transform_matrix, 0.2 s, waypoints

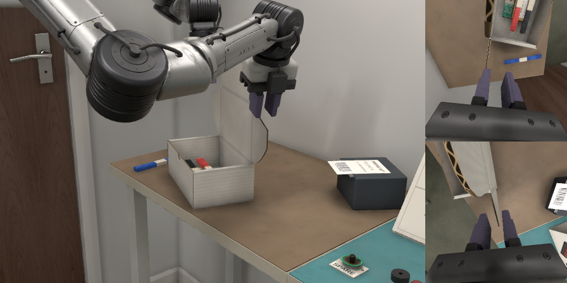R 492 -87 221, -11 24 -97, 91 42 0, 22. L 345 181 219, 7 -16 -98, -90 -43 0, 22. Base. Camera 497 -1054 480, -10 94 -32, 99 11 0
right matrix: -0.408 0.906 -0.111 0.492 0.875 0.423 0.237 -0.087 0.262 0.000 -0.965 0.221; gripper: 0.022
left matrix: 0.424 -0.903 0.073 0.345 -0.888 -0.430 -0.162 0.181 0.178 0.004 -0.984 0.219; gripper: 0.022
base: 0.000 0.000 0.000

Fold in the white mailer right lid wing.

right matrix: -0.408 0.906 -0.112 0.492 0.875 0.423 0.236 -0.087 0.261 -0.001 -0.965 0.221
left matrix: 0.421 -0.903 0.086 0.359 -0.884 -0.429 -0.185 0.193 0.204 0.002 -0.979 0.211
